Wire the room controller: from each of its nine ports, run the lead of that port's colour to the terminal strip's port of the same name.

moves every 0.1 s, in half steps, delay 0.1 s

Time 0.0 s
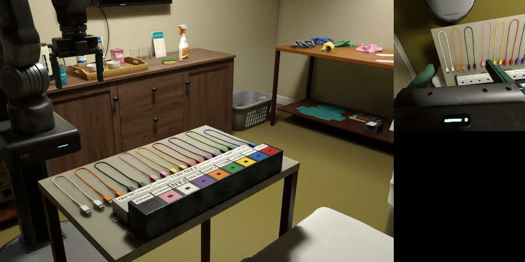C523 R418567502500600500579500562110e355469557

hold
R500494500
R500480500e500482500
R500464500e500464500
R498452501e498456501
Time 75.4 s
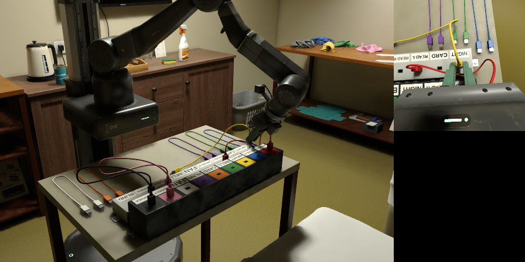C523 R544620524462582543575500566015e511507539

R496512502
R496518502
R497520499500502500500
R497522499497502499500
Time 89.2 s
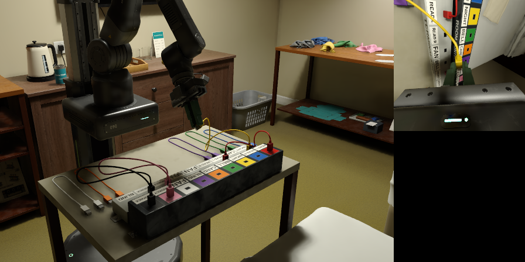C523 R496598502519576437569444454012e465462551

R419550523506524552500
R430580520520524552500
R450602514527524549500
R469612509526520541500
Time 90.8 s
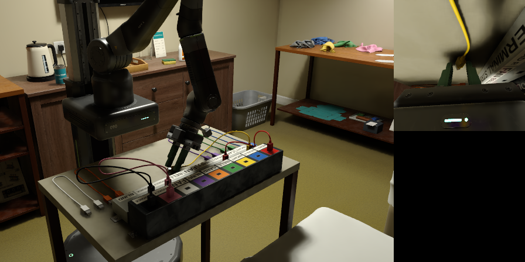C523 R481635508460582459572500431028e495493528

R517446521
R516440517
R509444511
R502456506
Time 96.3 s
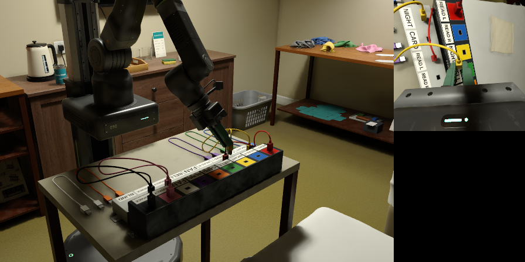C523 R526610493561579499550461423012e471478522

R544500486559474495500
R534504492551474507500
R521506498540478512500
R507504501524486510500
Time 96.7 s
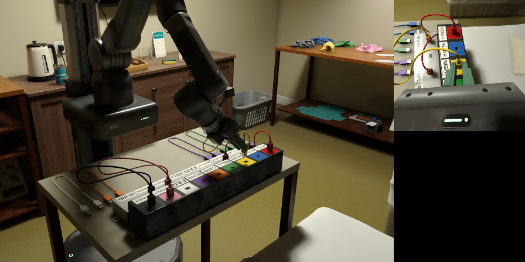C523 R534611490558571540563492423012e477491511

R501504502
hold
R499498503500500500500
R499498503
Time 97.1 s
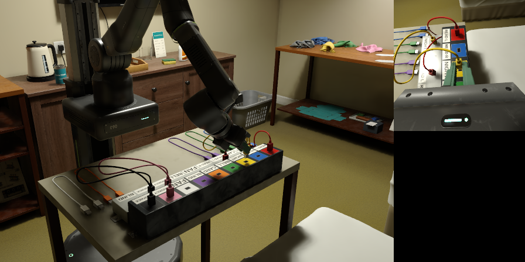C523 R535612490554569547566500425012e478493509

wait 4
R499498503
hold
hold
R501498502
hold
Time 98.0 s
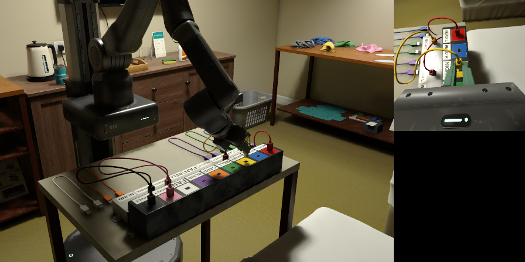C523 R535612490554569548566500425012e478493509

R499506503
R498518501
R500524500
R500524500
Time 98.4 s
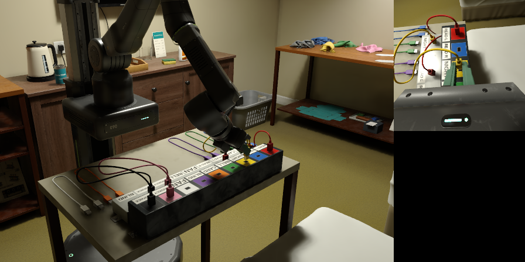C523 R535615490554569548566500425012e479496508

R499522503
R501526502
R501528502
R501536502499502503500
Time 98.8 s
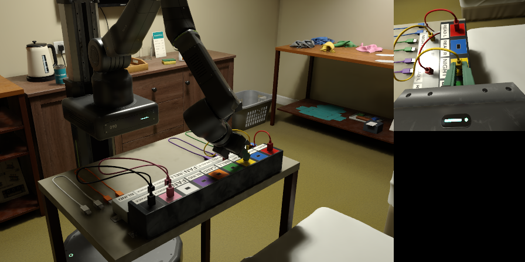C523 R535618490555568548566500425012e480499506

R501534502
hold
R502524504
R502512504
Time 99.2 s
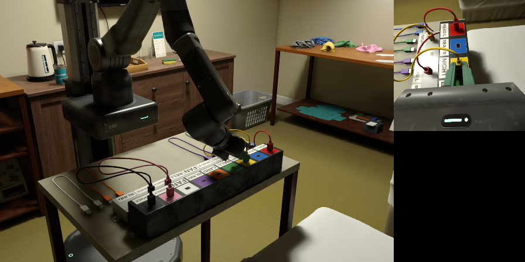C523 R535619490556567549566500425012e480499505

R502506504
hold
hold
R501514502
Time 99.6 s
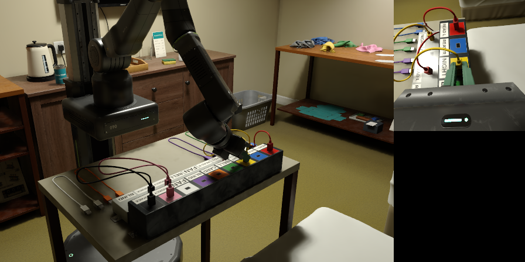C523 R535619490555568548566500425012e480499506

R501524502
R501534502
R501540502
R501542502
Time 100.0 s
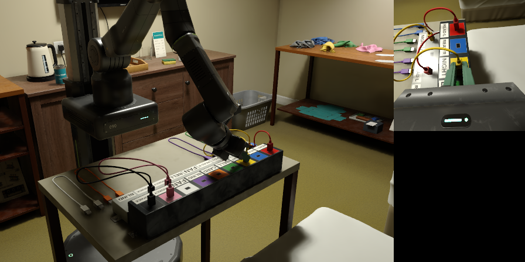C523 R535619490556567549566499425013e480500505

R502536504
R502514504
R502498504
R502494504
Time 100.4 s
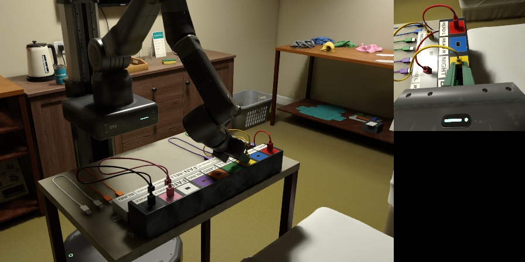C523 R535620490555568548566500425011e480500506

hold
hold
R501496502500500500516
hold
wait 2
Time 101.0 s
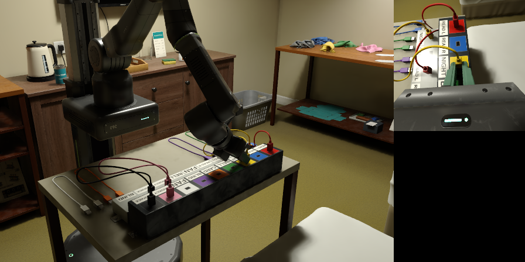C523 R535620490554570547566500425011e480499506

hold
hold
R498494501499500498500
R488476492498502496500
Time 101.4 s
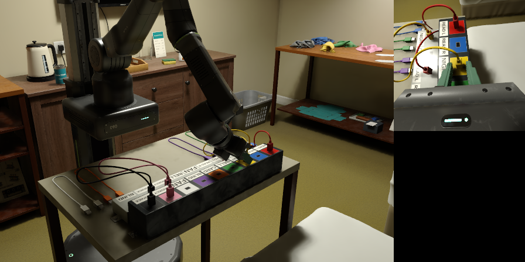C523 R535620490554570547566500425027e480498507

R480452484494504496500
R478424483487502495500
R484402487477498492500
R487396495460486493500
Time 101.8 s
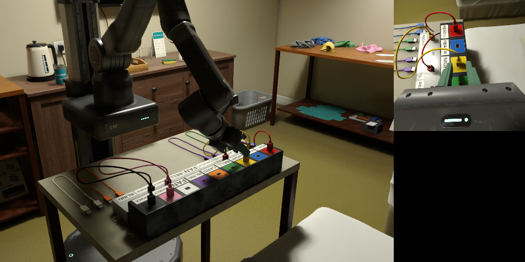C523 R532608487557571542565493424027e472486512

R486404497445476497500
R468432496441472503500
R447462492445472508500
R424484488450474510500
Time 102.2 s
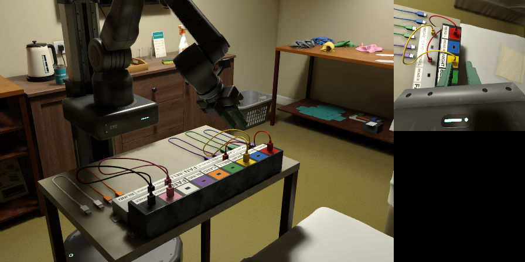C523 R526590486552582521576466444027e464470529

R410494487453476513500
R403500486454478515500
R403502486455478517500
R403502486455476517500
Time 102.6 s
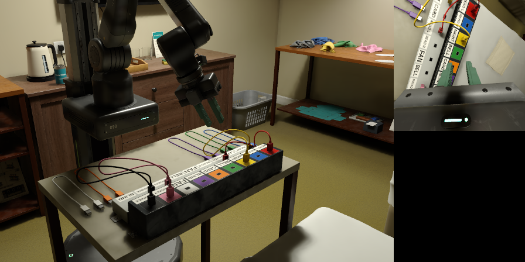C523 R508589482543590499587459472027e456463537

R403500486452476516500
R403500486450480514500
R403500486446484512500
R402500484444496506500
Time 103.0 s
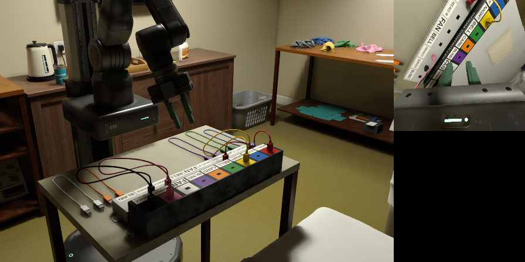C523 R488589479535590473593464502027e448458544

R402500484444504502500
R402500484443498504500
R398506484444486512500
R400522483450472521500
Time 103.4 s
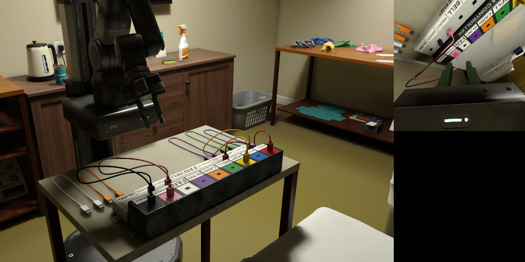C523 R468589476534573441594472519027e446459540

R405542485455462527500
R421570487465456525500
R436590492473454518500
R457604496481462506500
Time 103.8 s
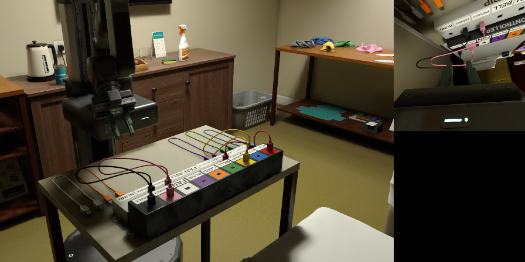C523 R450600473542560432586498551027e439477507

R478608500490474498500
R494592502498486496500
R500566504504494498500
R500536504
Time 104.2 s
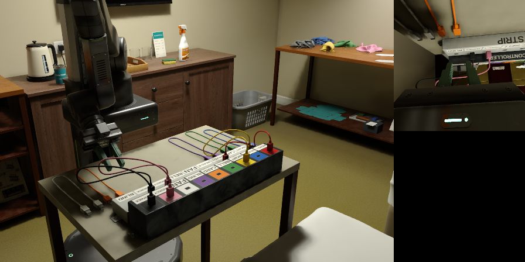C523 R445620472553556437576501565027e430502484

R499512503
hold
hold
hold
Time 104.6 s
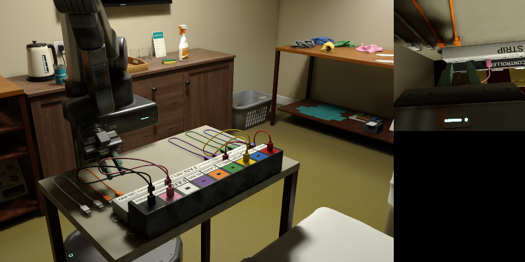C523 R445623473553557438576500565027e429504483

hold
hold
R503498501
hold
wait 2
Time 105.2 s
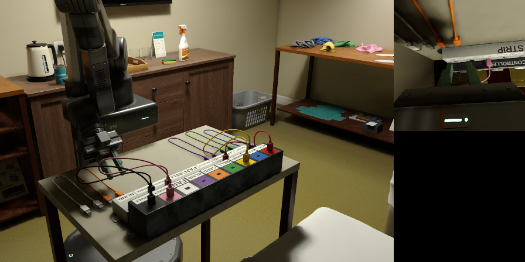C523 R445623472553557438576500565027e430503483

R499530503
R498558501
R498566501
R499552503500498500500
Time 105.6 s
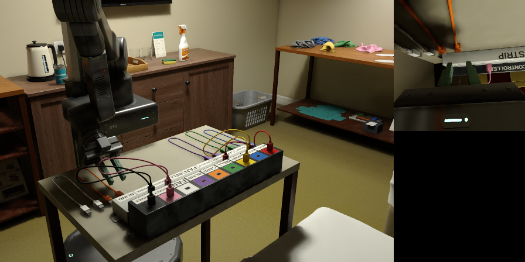C523 R445631472553557438576500565027e430515478

R500532504
hold
R501500502
R501498502500500500472
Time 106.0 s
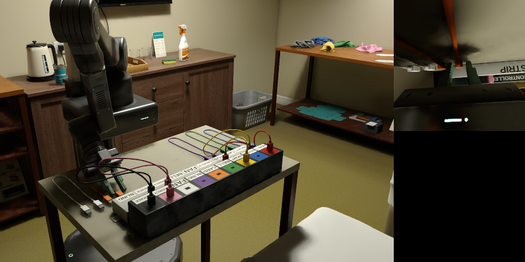C523 R445637472554557438576500566027e429520475

hold
hold
hold
hold
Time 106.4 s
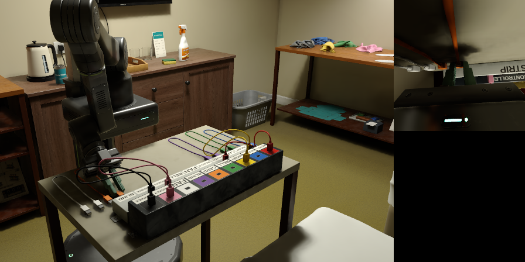C523 R445637472554557438575499566015e429520475

hold
R501482502499500503500
R502460504502500506500
R515438515511498515500
R530426531521496524500
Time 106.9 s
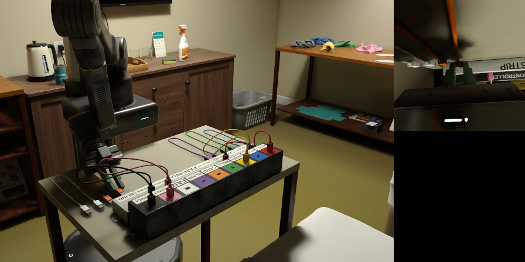C523 R445632473552560439575501566015e433508481

R557434554529492533500
R579452575535486537500
R594474586537478541500
R598490589536472544500
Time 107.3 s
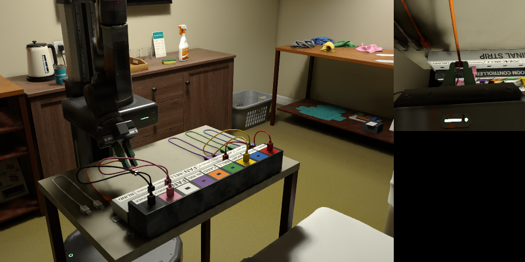C523 R459620485539582459569504572015e457479511

R601500588533466547500
R605502586529460549500
R607502581523462551500
R608502576520470552500
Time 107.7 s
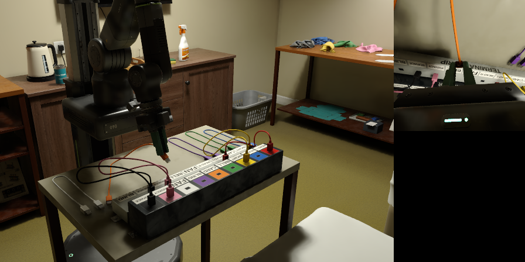C523 R480619503514598486547506588015e474472535

R610504576521486550500
R616500566520504544500
R622500553522522538500
R624502537525534535500
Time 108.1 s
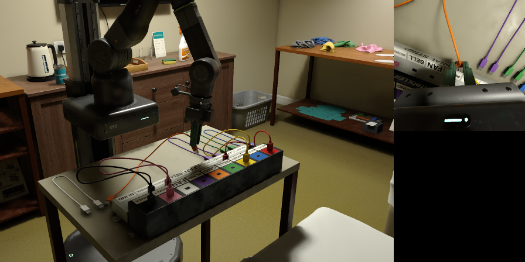C523 R508619519476597502542508590015e492480547

R623502509529544529500
R612502484530550524500
R578500470531546522500
R544500471528538521500
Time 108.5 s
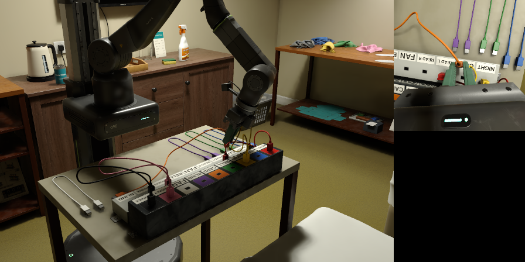C523 R529619518464589528565503576015e505498539

R518500482518522512500
R504502494509508505500
hold
hold
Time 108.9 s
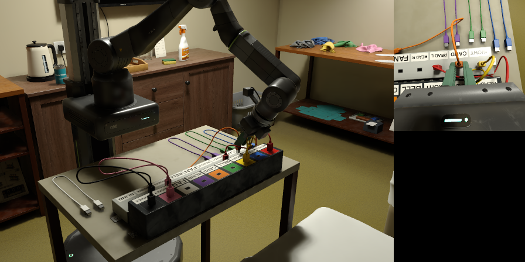C523 R533619515461581543575500566015e507505533

hold
hold
R497498499
R495498498
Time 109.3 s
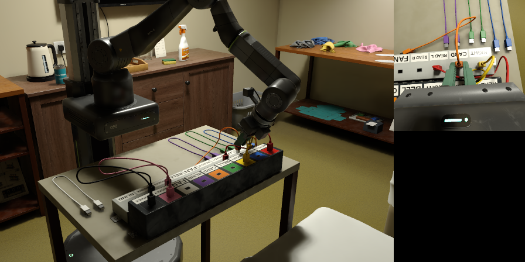C523 R533619515461582543575500566015e507505533

R495500498
hold
hold
hold
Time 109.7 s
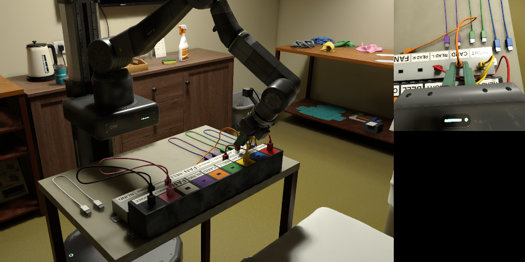C523 R533620515461582543575500566015e507505533

R498506501499500498500
R498514501
R498518501
R498520501
R498522501
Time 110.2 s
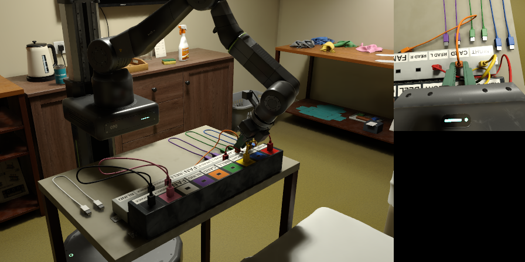C523 R533623515462582543575500566015e508507533

R496524502
R494528502
R494532502
hold
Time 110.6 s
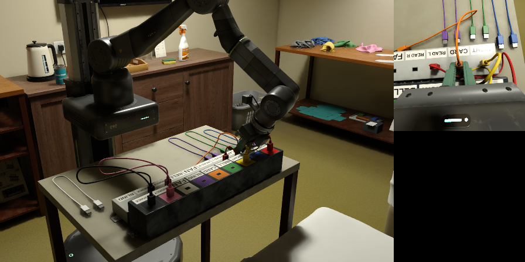C523 R533626515462582542575500566015e509509532

hold
R497510503
R496500502
R496498502
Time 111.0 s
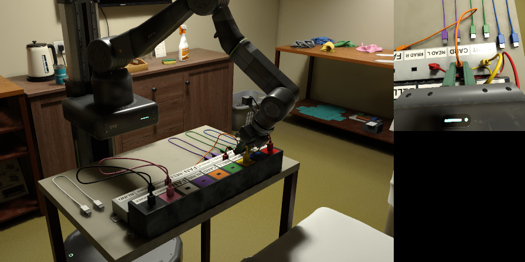C523 R533626515462582543575501566015e509509532

hold
hold
R498498501502500499511
hold
hold
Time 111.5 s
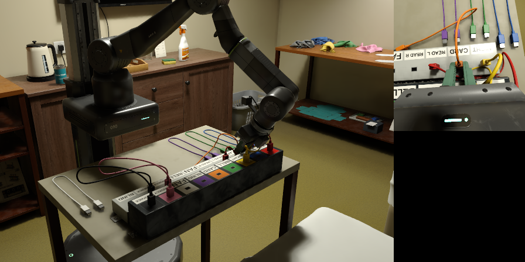C523 R533626515463582543575500566015e508508532

hold
R498498501
hold
R499486498499500498495
